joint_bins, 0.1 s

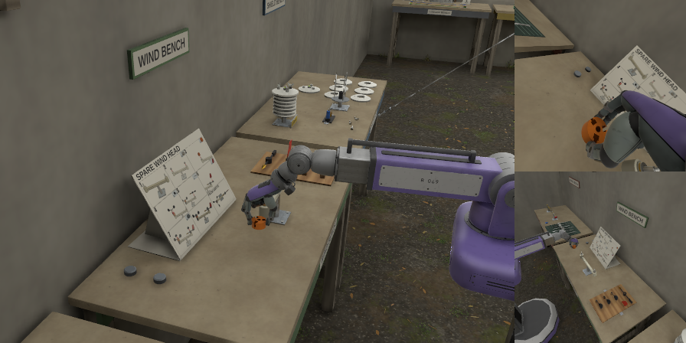R joints -12 91 66 0 -54 1, 688 156 151, 0 1 -100, 98 21 0, 34, tips 15 20 122, 24 70 123, 6 68 123, -8 28 65, -17 31 57. Torso joints 693. Base. Camera 226 1351 938, 33 -84 -44, -93 -38 2

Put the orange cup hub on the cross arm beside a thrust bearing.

134 132 130 125 124 131 52 128 128 128 128 128 128 128 128 128 128 128 128 128 128 128 128 128 128 128
